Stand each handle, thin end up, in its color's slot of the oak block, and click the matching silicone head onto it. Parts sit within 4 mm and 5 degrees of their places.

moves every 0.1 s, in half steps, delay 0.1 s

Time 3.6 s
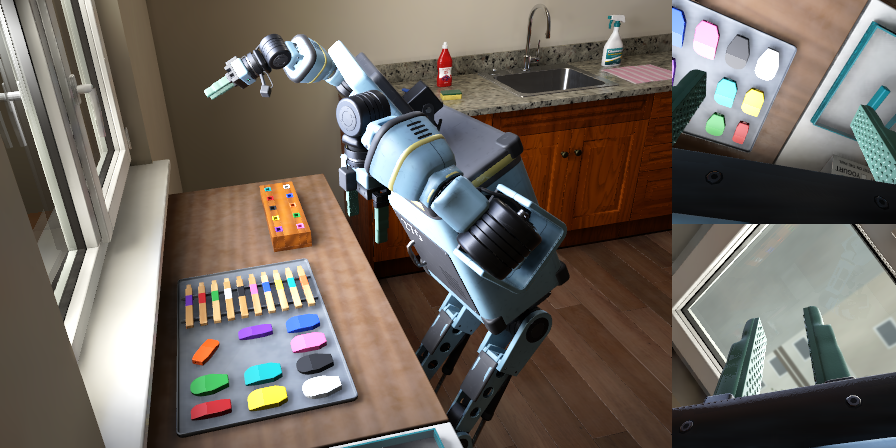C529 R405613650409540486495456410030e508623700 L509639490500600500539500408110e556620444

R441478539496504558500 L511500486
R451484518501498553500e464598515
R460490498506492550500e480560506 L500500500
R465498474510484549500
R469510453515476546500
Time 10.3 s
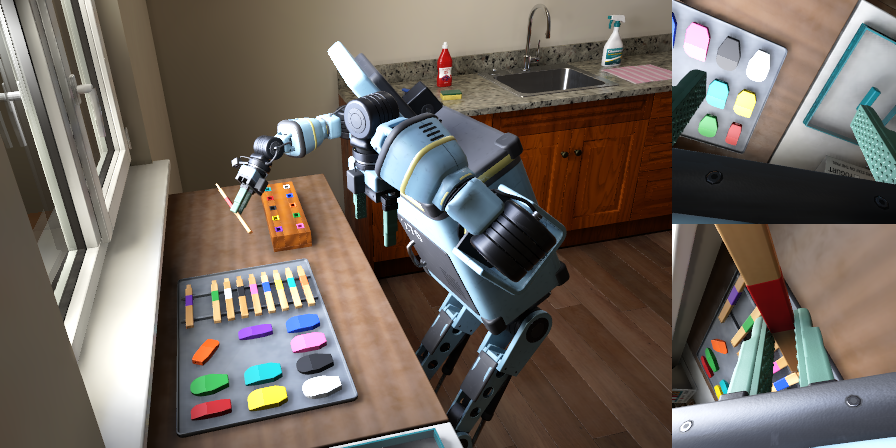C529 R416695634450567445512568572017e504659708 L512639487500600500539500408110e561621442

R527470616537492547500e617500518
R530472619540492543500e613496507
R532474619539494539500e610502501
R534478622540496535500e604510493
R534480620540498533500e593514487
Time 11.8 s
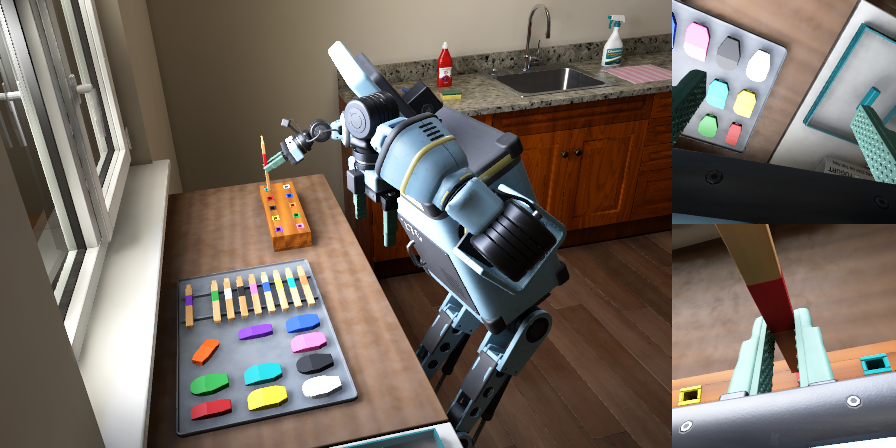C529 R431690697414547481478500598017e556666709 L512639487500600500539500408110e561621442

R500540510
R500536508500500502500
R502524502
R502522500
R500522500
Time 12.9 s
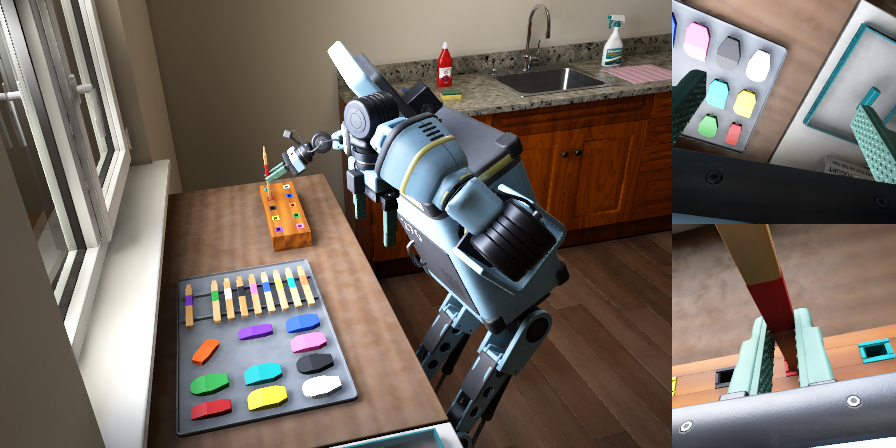C529 R431700699413546481479500598017e556669708 L512639487500600500539500408110e561621442

R502534498e496510499
R502528498e498506500
R502520498e498506500
R500514498e500506500
R500508498
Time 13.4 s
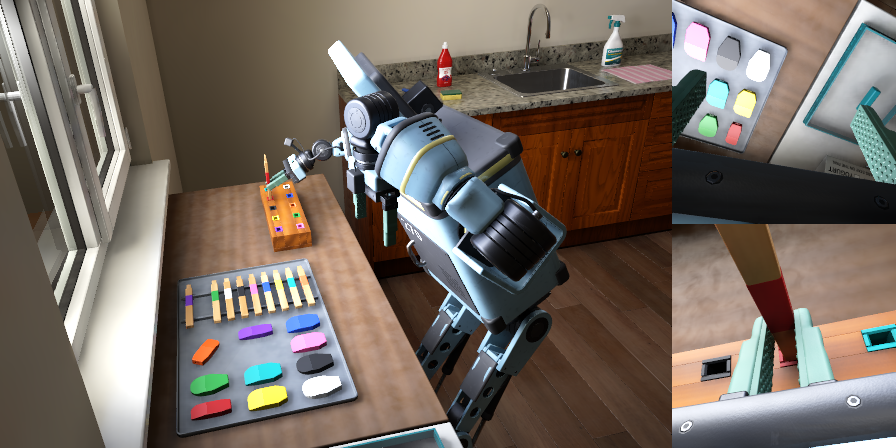C529 R431707699413546481479499598017e556672708 L512639487500600500539500408110e562620442

hold
R502502498
hold
R502502498498500498512
hold
hold
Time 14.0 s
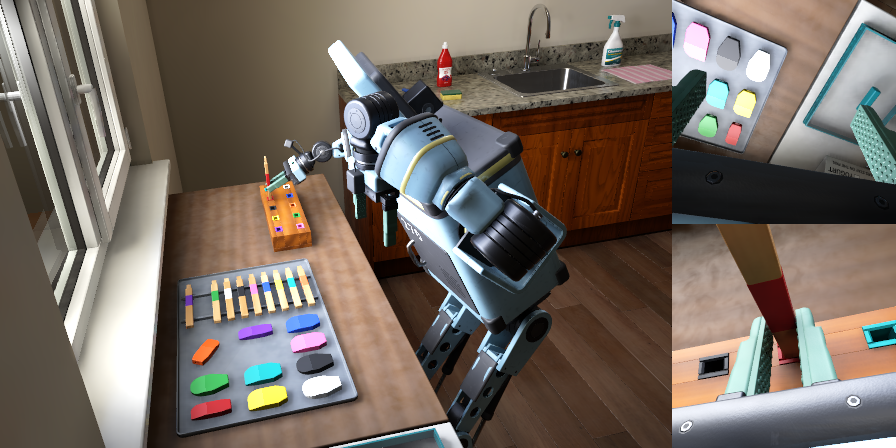C529 R431708698414547481479500598027e555673708 L512639487500600500539500408110e562620442

hold
R502498502
R521486506
R540476502
R534482464492496488500
R510494422481492475500e483466511
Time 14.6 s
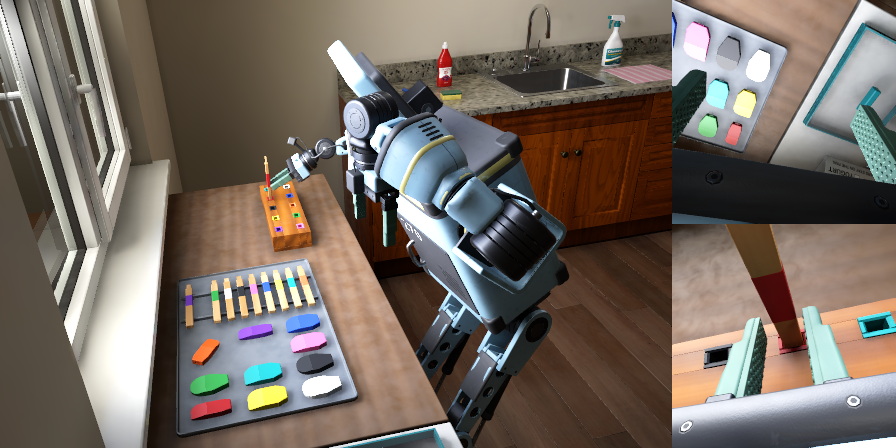C529 R436706699414547481479500598029e560672706 L512639487500600500539500408110e562620442

R483506396474490470500
R469510385470492467500
R461508384471494465500
R458504387471498463500e390480520
R454500386469502463500e381494510
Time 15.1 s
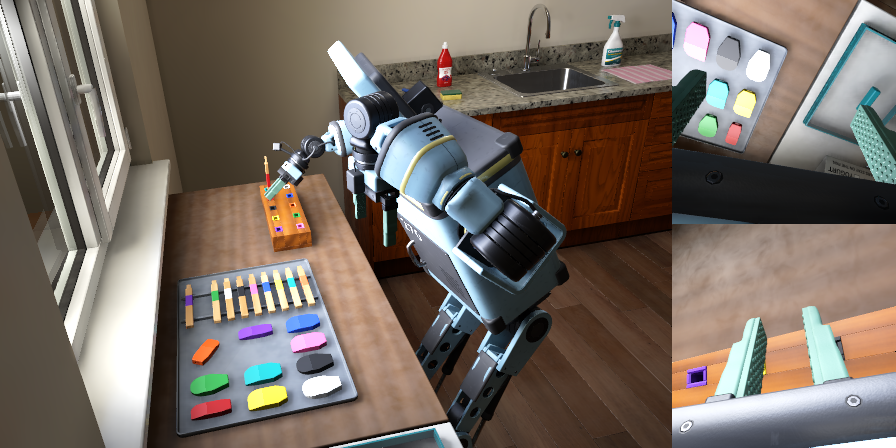C529 R432706672431562462476529593029e544662711 L512639487500600500539500408110e561621442

R450498389469506463500e379496501
R449498391469510463500e379498491
R447490393471516463500e377500480
R449494393475520462500
R447492393478522461500
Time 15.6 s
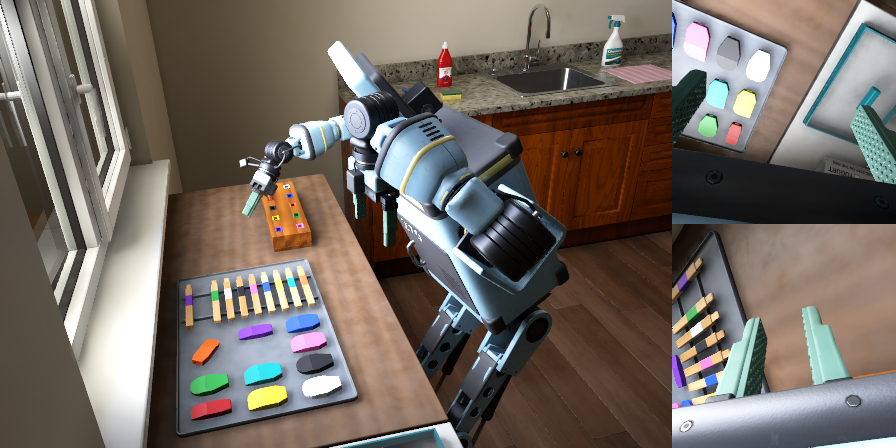C529 R419705642452570447498559580029e511661710 L512639487500600500539500408110e561621442

R446494395478526459500
R446494397480530459500
R448496395484534460500
R451500392486538458500
R456504391489538457500e407494417
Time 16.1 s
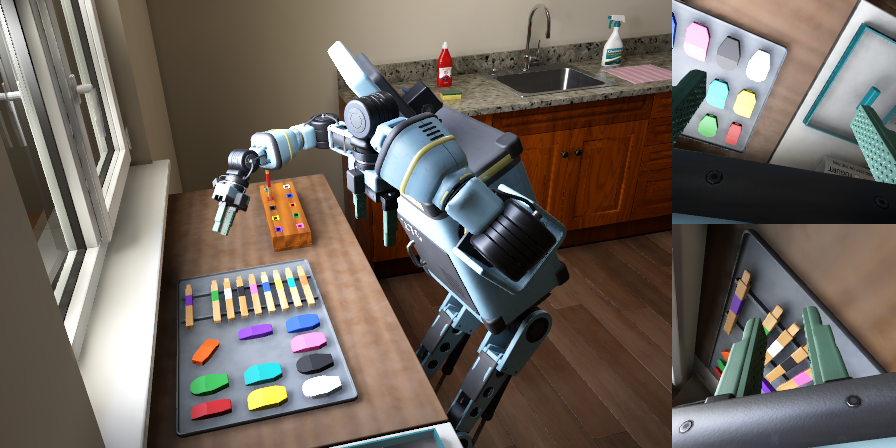C529 R405704612467575443541566563029e480662696 L512639487500600500539500408110e561621442

R462510390491540455500e413490408
R470516389495540456500e417492397
R476522389497540456500
R483526394498536459500
R491536404498530463500
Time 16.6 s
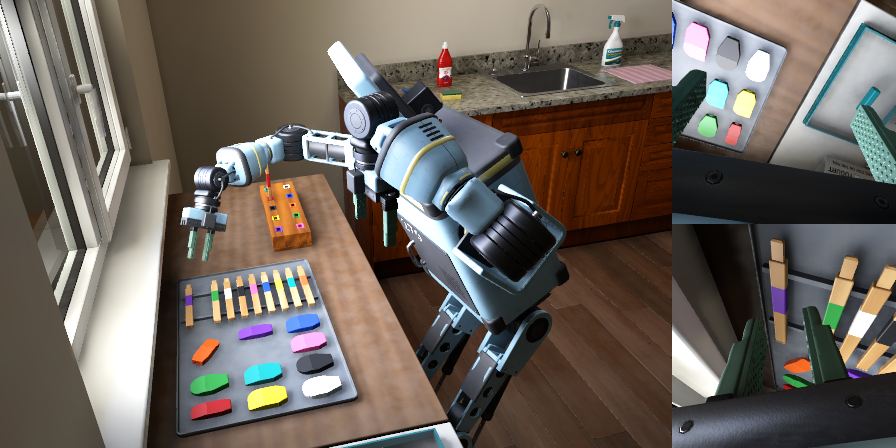C529 R395707582480582447583543535029e457660670 L512639487500600500539500408110e561621442

R494540431498518479500
R496538462499508494500
R497524487
hold
hold
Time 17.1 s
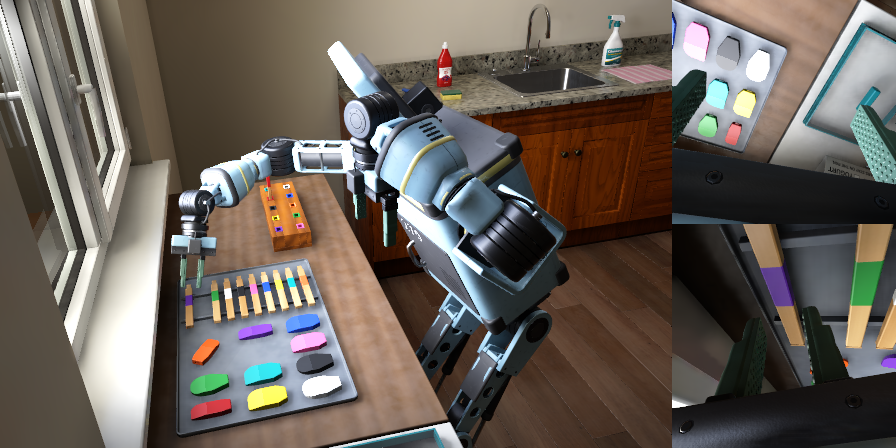C529 R394716566488585449594527522029e450664653 L512639487500600500539500408110e561621442

hold
R500506490
R500514480
R501518478
R500518482500498502500
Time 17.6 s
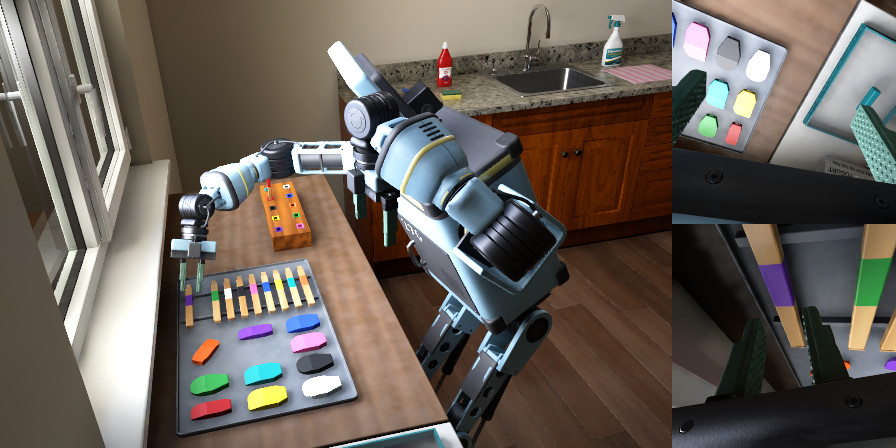C529 R394718563488585448594527522029e450665652 L512639487500600500539500408110e561621442

R497522483
R495528483500500500500
R495526485
R497522487
R498514491
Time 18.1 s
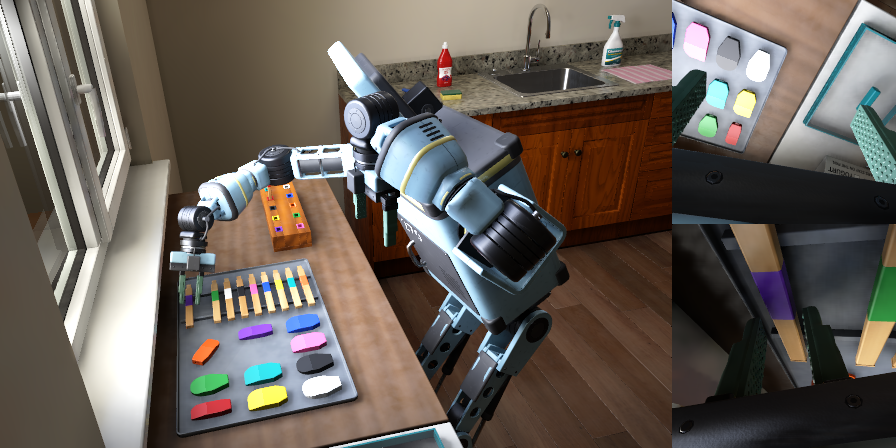C529 R393724559488585448594527522029e449668647 L512639487500600500539500408110e561621442

R499510494
hold
hold
hold
R500500500500500500471
hold
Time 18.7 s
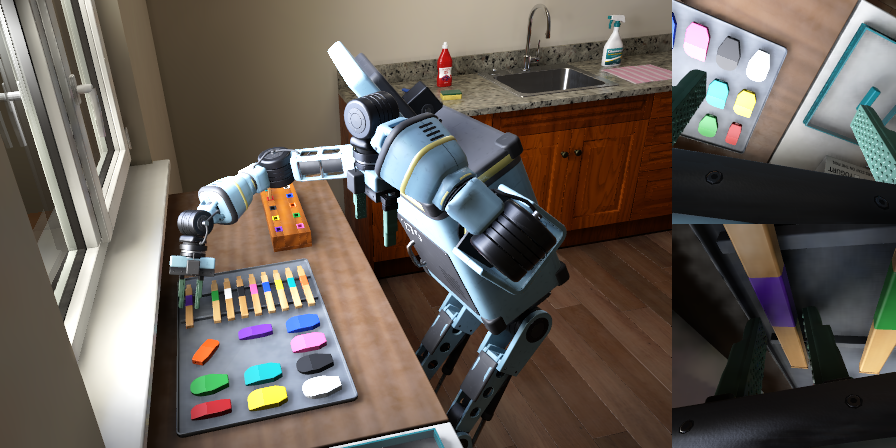C529 R393726558488585448594527522029e449669645 L512639487500600500539500408110e561621442

hold
hold
R504486501
R512460502
R512440521503496513500
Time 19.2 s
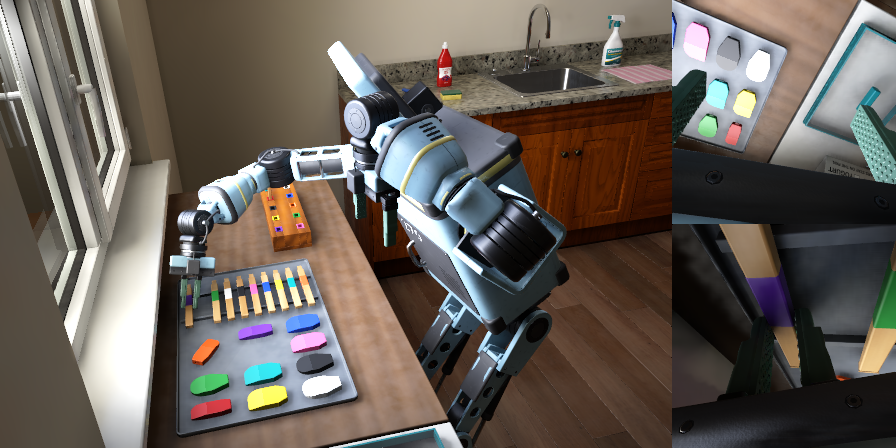C529 R393725558488585448594527522019e449668645 L512639487500600500539500408110e561621442

R509434555508488532500
R507436581511480545500e530456592
R505440593514474550500
R504444597516470550500
R506444599516468550500
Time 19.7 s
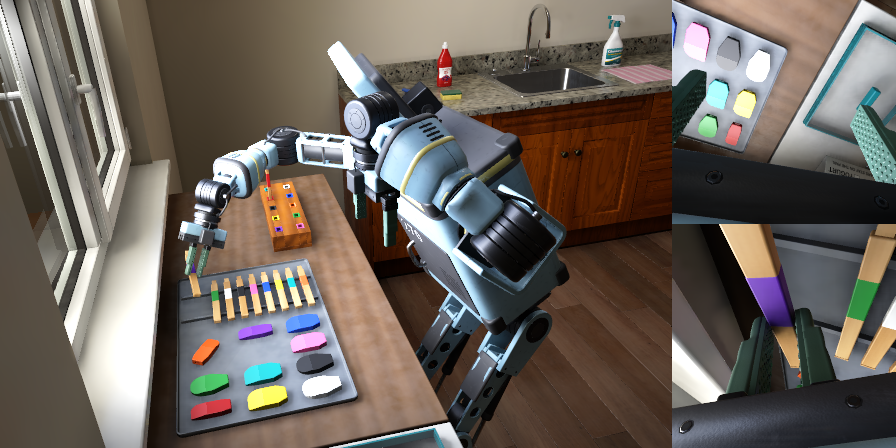C529 R396708573468581452577552537019e455658665 L512639487500600500539500408110e561621442

R510442600518466549500
R511442604521464547500
R513446605522462543500
R517448606524462542500
R520454608528464543500
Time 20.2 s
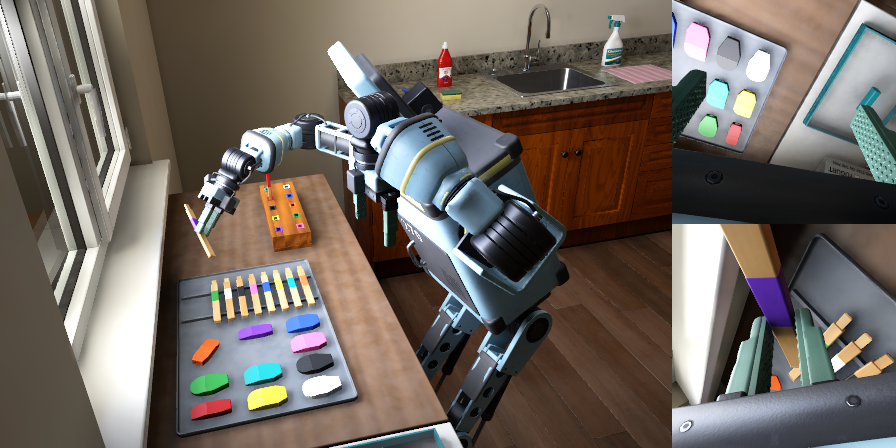C529 R398693601448570451531569566019e473658690 L512639487500600500539500408110e561621442

R524460609530464541500
R526468608533466540500
R530474611535468540500
R536484612536470540500e602524540 Le498500500
R540496611538474543500e608528533
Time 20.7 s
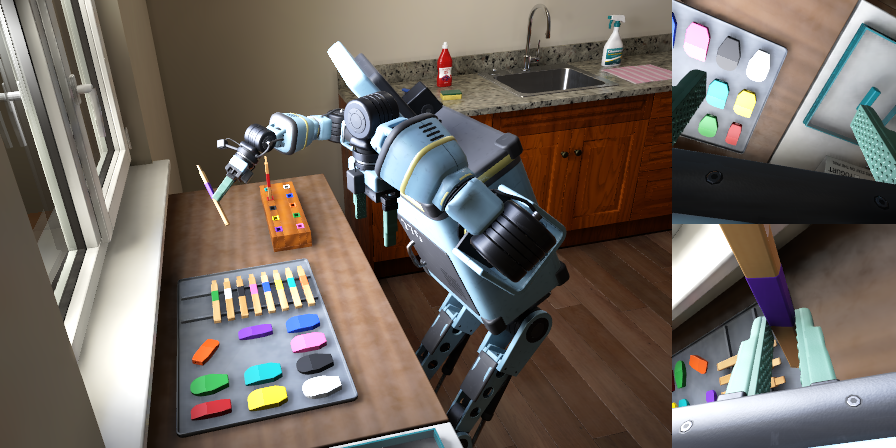C529 R405683632437562452482548586019e498661706 L512639487500600500539500408110e561621442

R541510607536478542500e615532524
R545526599535482540500e614530514
R540528580529486535500e601526507
R531526558521492525500e574522499
R518518532511496515500
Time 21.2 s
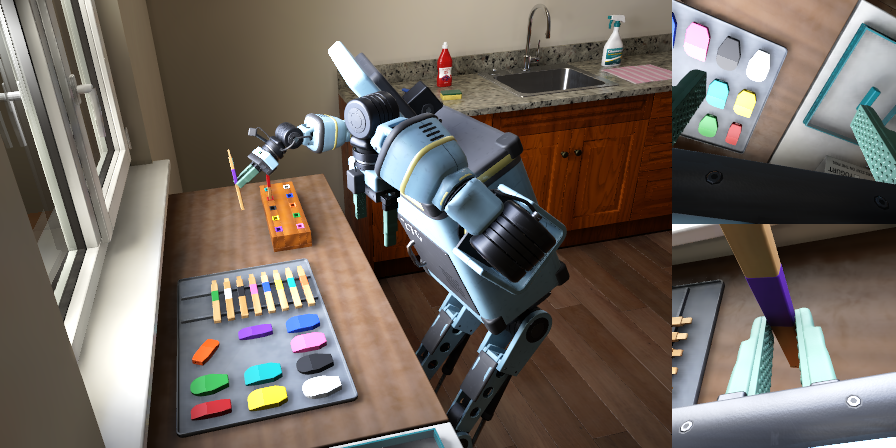C529 R416686659424550458455507589019e528669712 L512639487500600500539500408110e561621442

R505508513
R502504502502498500500
hold
hold
hold
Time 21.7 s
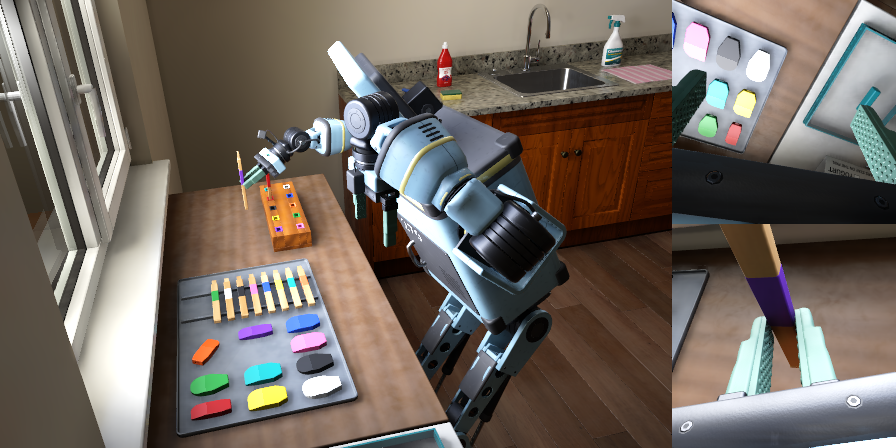C529 R418688663422547459453499588019e534671712 L512639487500600500539500408110e561621442

B499502500
B497507500
B493514499
B490521499
B487527499
B485530499
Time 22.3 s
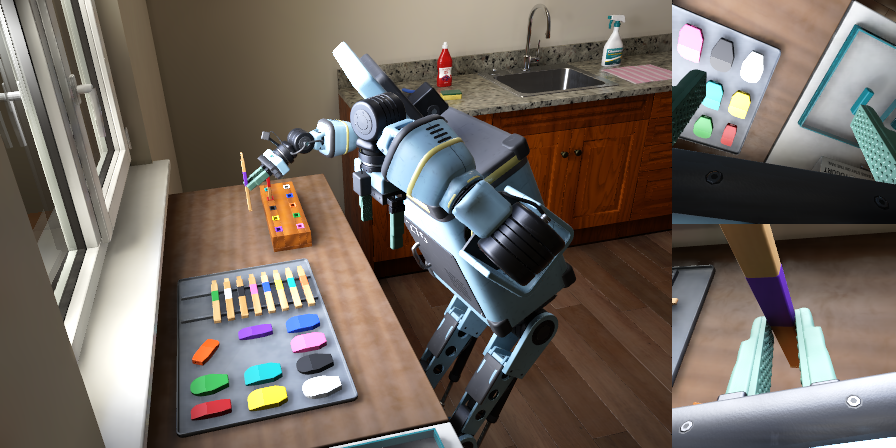C529 R422689660422547459453500588019e538671708 L516639484501600500539499408110e565621438

B484532498
B484532498
B485531499
B487528499
B489523499
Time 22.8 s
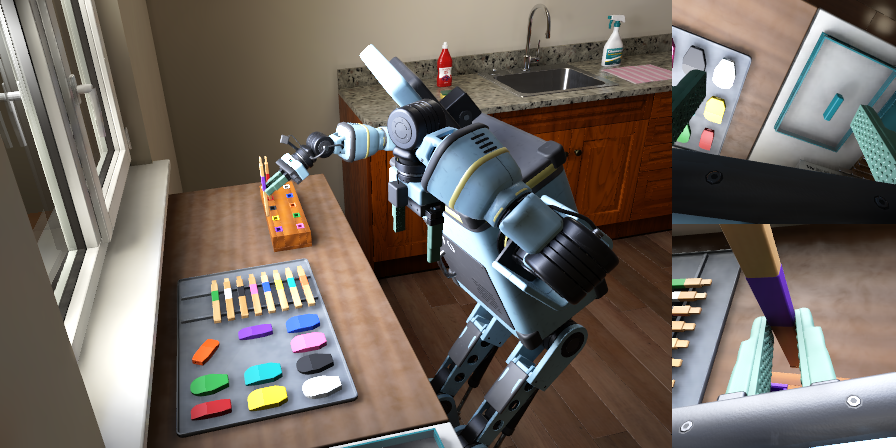C529 R438688648421547459454499589019e553671696 L530639471500600500539500408110e579621426

B492516499
R497502504 B496508500
hold
hold
hold
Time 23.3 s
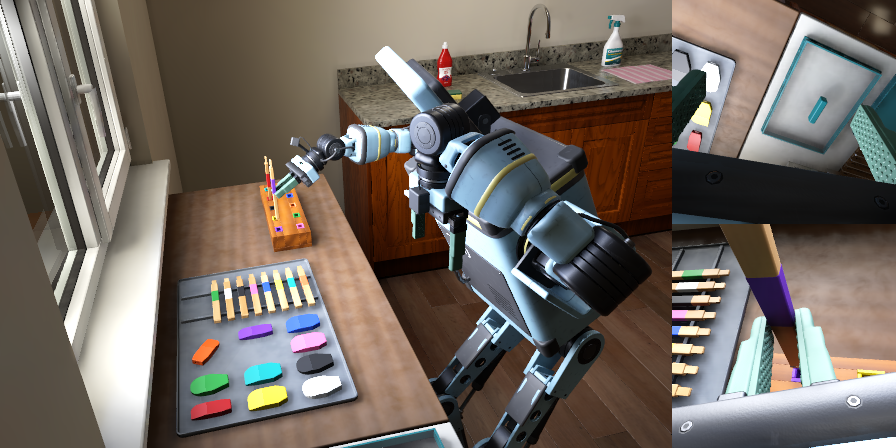C529 R444688643421547460454499589019e560671690 L536639465500600500538500408110e585621420

hold
hold
R502524498
R505546497
R504542499498502500500
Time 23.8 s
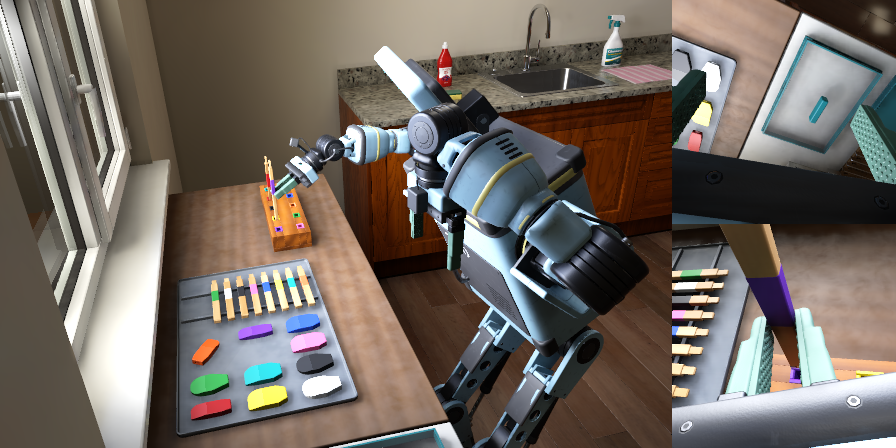C529 R444690643422547460454499589019e560671690 L536639466500600500538500408110e585621420

R502526500
R502522500
R500522500e502504500
R500516500e500510498
Re500504500
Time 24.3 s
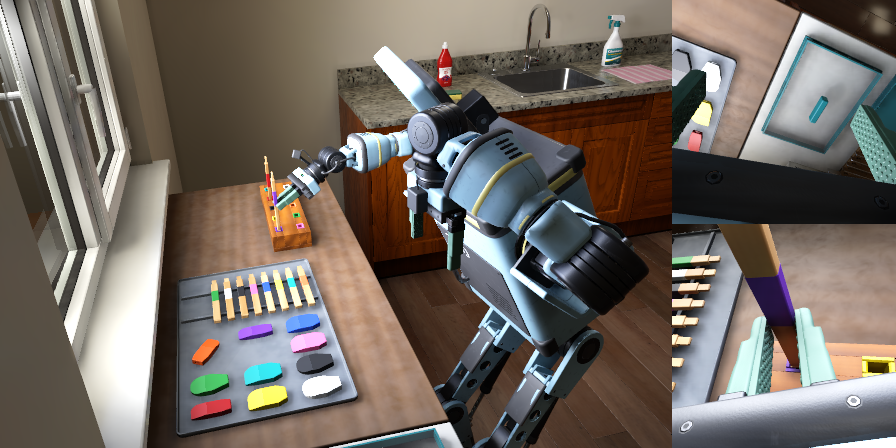C529 R444699643421546460455500589019e561671690 L536639466500600500538500408110e585621420

hold
hold
R500512498
R500530498
R502542500
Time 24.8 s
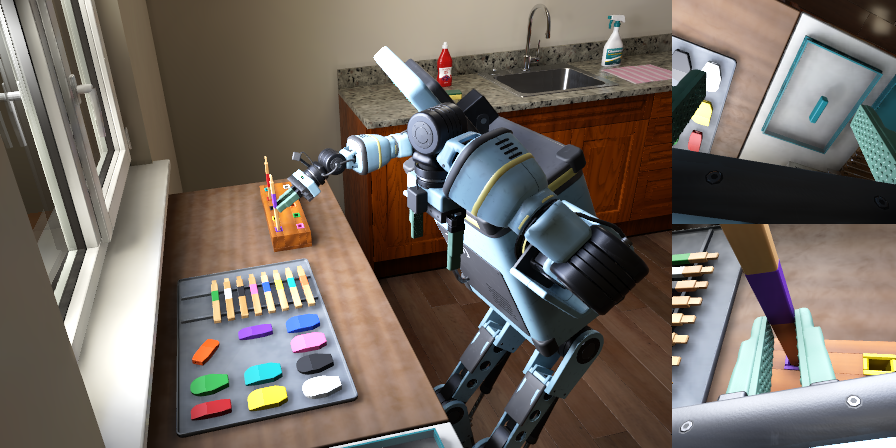C529 R444700643420546460455500589018e561672690 L536639466500600500538500408110e585621420

R500538500
R500532500
R498526500
R498516498
R498516498
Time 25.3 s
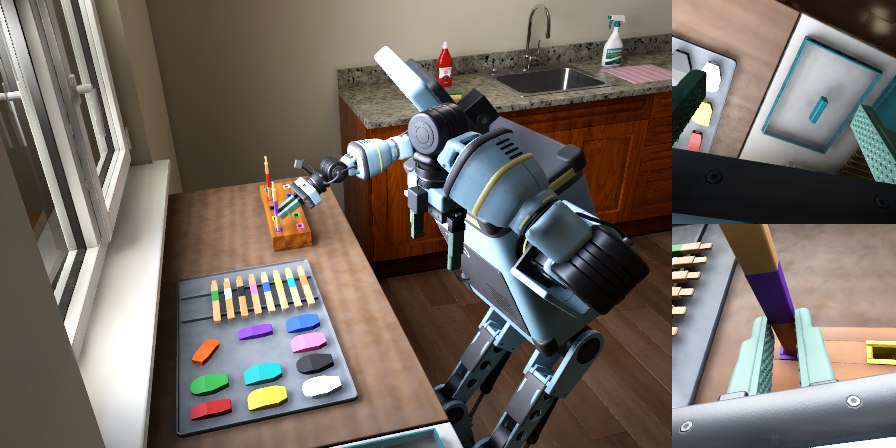C529 R445706643420545460455500589018e561672690 L536639466500600500538500408110e585621420

hold
hold
R500506498e496504499
R500500498e500504500
R500502498
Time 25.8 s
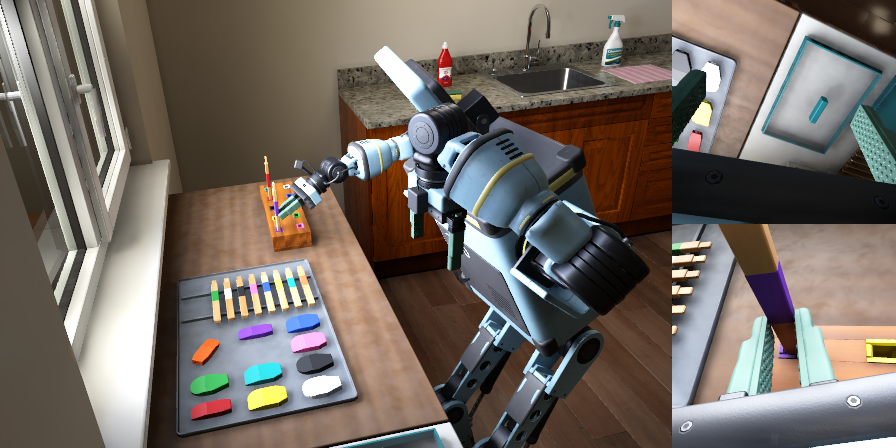C529 R445706643421546460455500590018e561672690 L536639466500600500538500408110e585621420

R501504496
R501506496
R501508496
R500510498
R500512498
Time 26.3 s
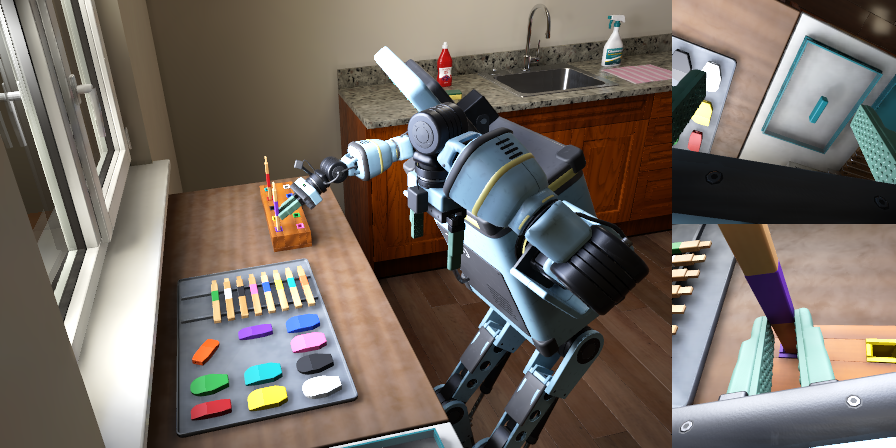C529 R445706643420546460455500590018e561672690 L536639466500600500538500408110e585621420

R500514498
hold
hold
R500506498
R502500498
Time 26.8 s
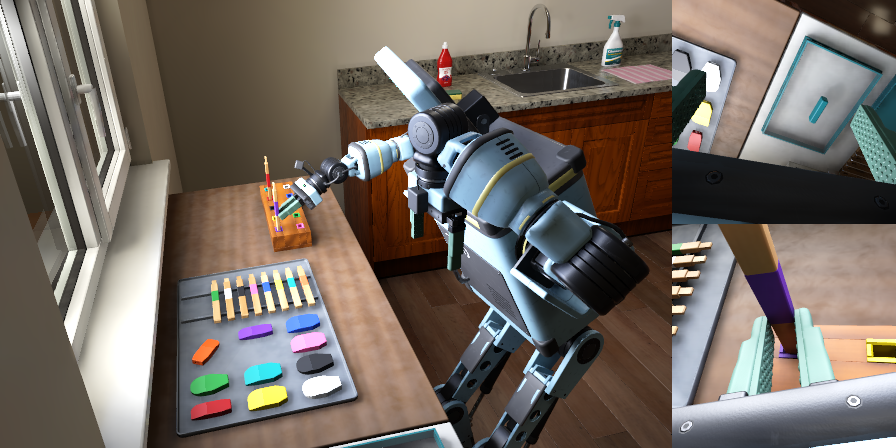C529 R445706643420545460456500590018e561672690 L536639466500600500538500408110e585621420

hold
R503504496
hold
R501508496
R501510496
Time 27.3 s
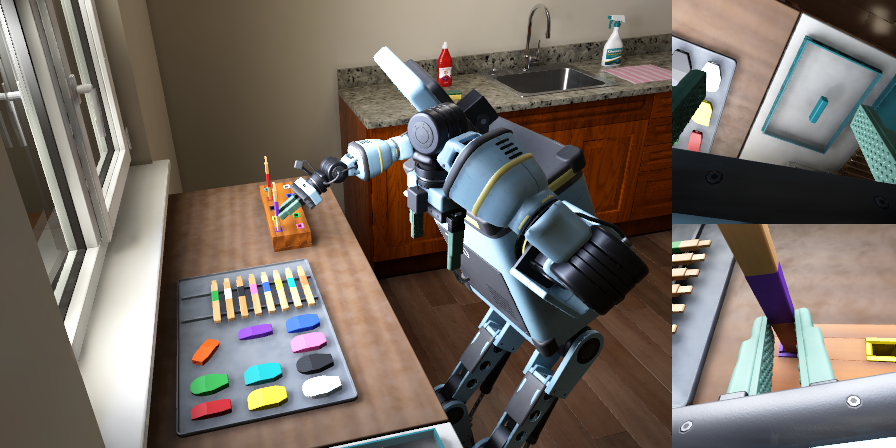C529 R445706643421546461456500590018e561672690 L536639466500600500538500408110e585621420

R502512498
hold
hold
R502506498
R503500496
R503502496
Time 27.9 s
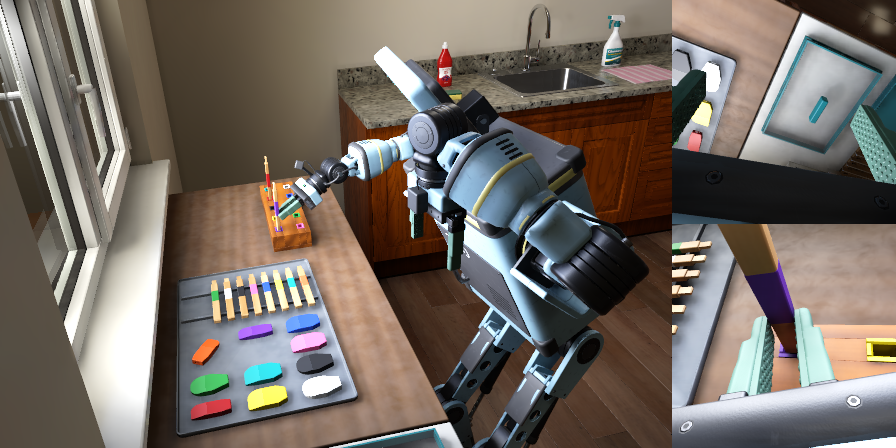C529 R445706643420546460456500590018e561672690 L536639466500600500538500408110e585621420

R503504496
hold
R503506496
R503508496
R503512496
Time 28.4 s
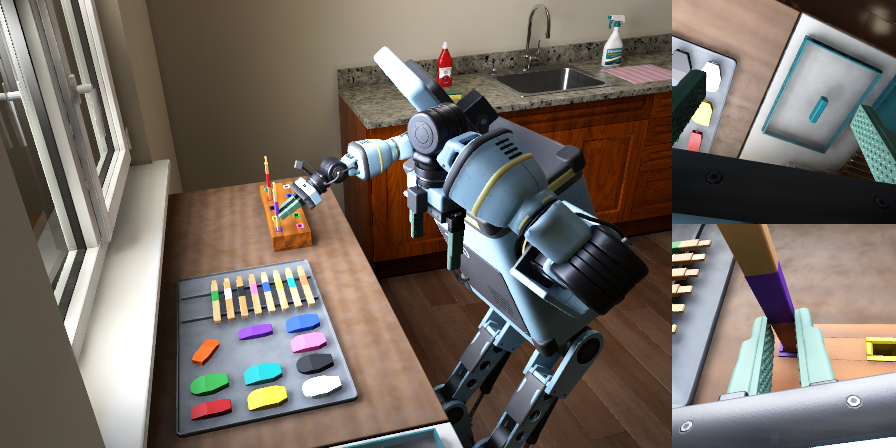C529 R445706643420546461456500590018e561672690 L536639466500600500538500408110e585621420

hold
hold
R500506498499502496500
R500500498497508493500
R500500498497514495500
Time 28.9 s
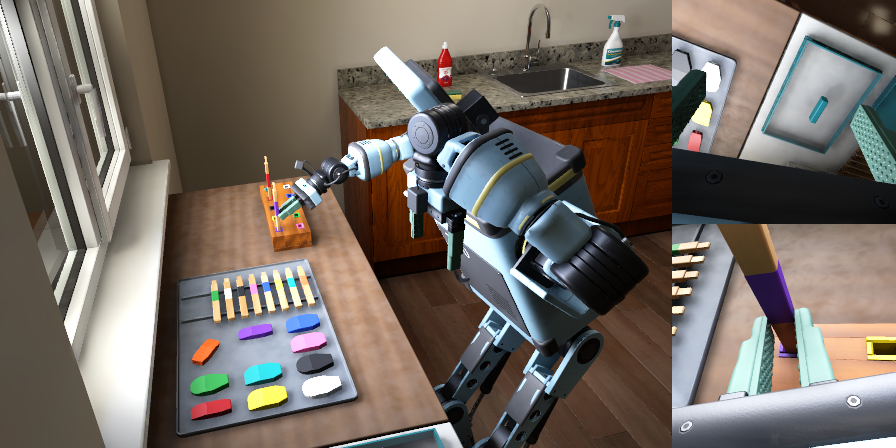C529 R445706643420546462457501590018e561672690 L536639466500600500538500408110e585621420

R500500498498516500500
R500502498498512500500
R498504498498508500500
R500506498
R500506498
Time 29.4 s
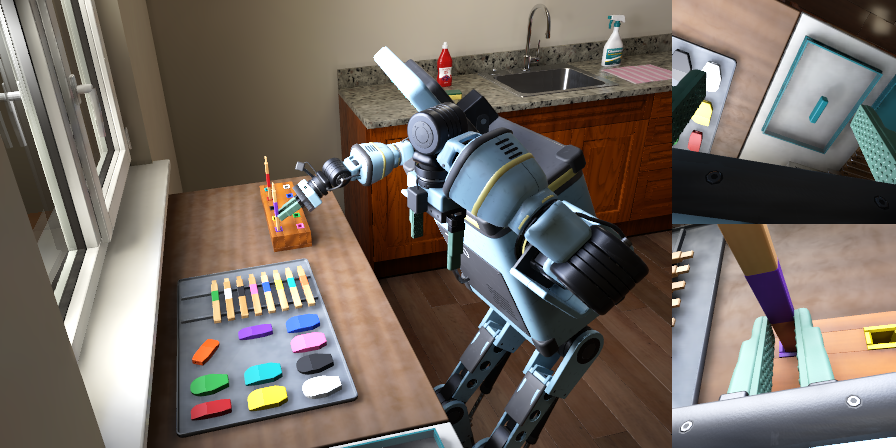C529 R445707643417547470468502595017e562677689 L536639466500600500538500408110e585621420

hold
R500504498
hold
hold
R500504498500500498513
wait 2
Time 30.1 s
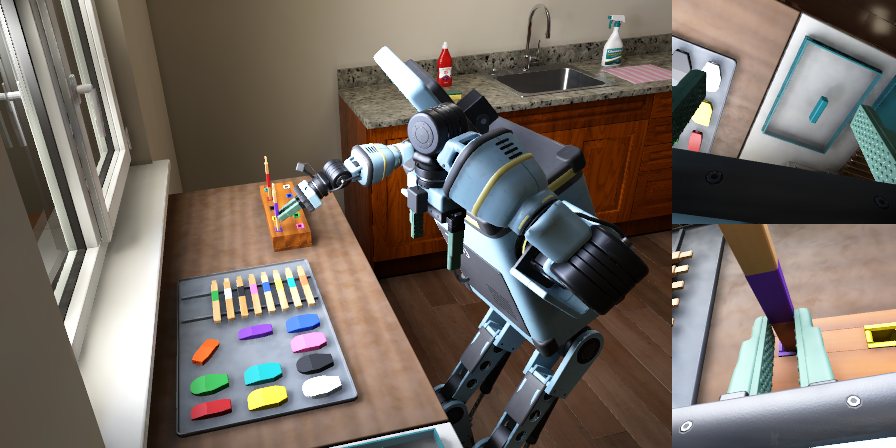C529 R445708643416547471468502595021e562677689 L536639466500600500538500408110e585621420

hold
R513492505
R536478514
R541470517491506492500
R526470512479516475500
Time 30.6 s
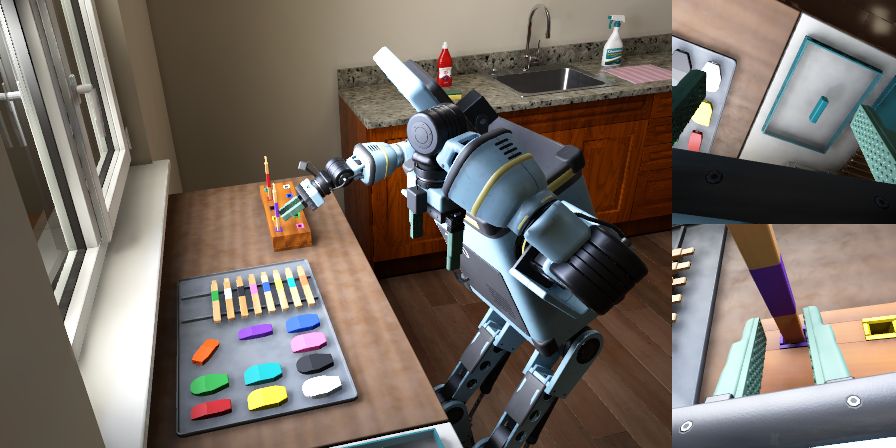C529 R448706644417547471468502595030e566676689 L536639466500600500538500408110e585621420

R506476501469524461500
R492484490466530456500
R490490481466534456500
R495492476468536457500
R500494469470538457500
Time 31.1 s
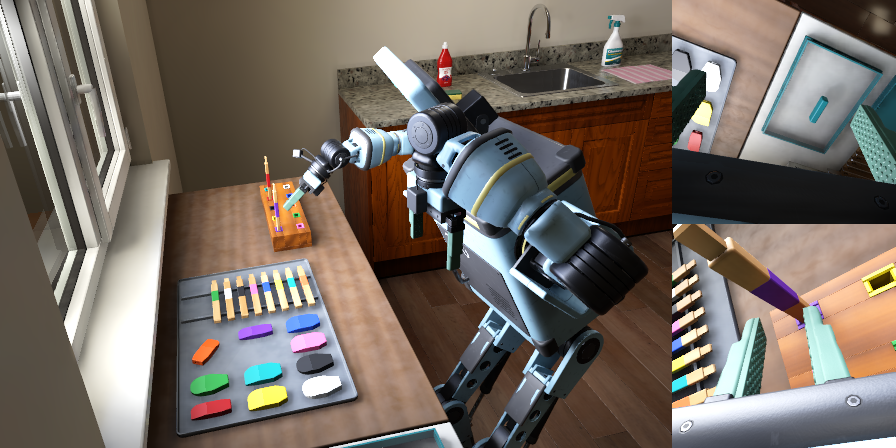C529 R451700643429565473496534594030e560671690 L536639466500600500538500408110e585621420

R504498460470540457500e433486498
R508502453472540457500e433490496
R511504445474540458500
R516508434477540454500
R520510424477540452500
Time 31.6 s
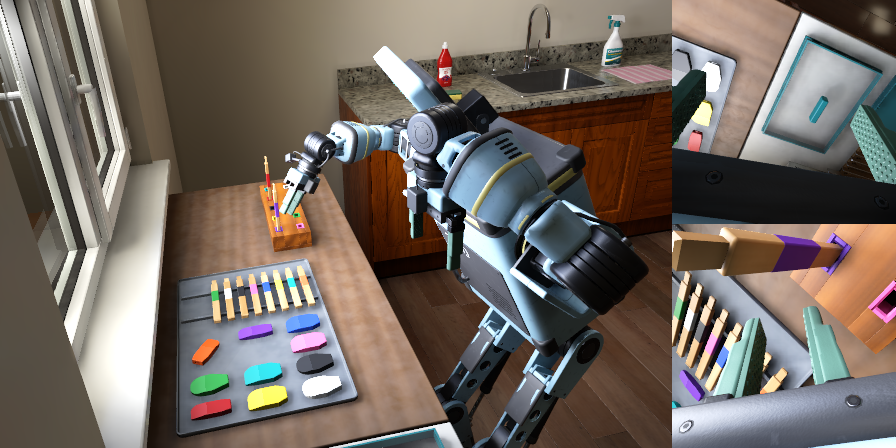C529 R452700632451583474545550574030e542666690 L536639466500600500538500408110e585621420

R522516415479540453500
R522520404480538451500
R520524394478534448500
R518528385476530448500
R506532385476528448500
